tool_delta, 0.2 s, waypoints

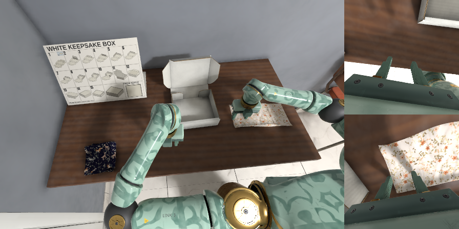R 313 742 409, 2 100 0, 100 -2 1, 50. L -30 639 240, 0 100 0, 100 0 0, 50. Base. Camera 764, -2 87 50, 100 2 0

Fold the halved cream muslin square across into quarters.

R501500503 L500500500 B500500500
